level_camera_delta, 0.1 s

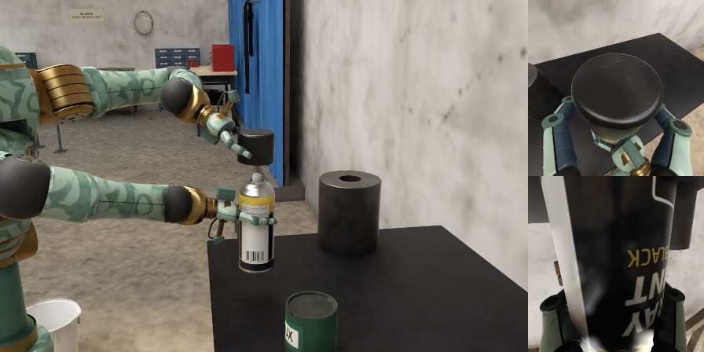R 3 319 830, 94 22 25, -25 0 97, 46, tips 0 -32 96, 0 26 96. L -16 195 822, 80 50 -32, -38 0 -93, 58, tips 0 35 96, 0 -34 97. Camera 478, 0 28 96, 100 1 0

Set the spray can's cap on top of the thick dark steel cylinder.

R499503495500498500484t500530493i500459477 L509502509500499500486t500465490i500549477
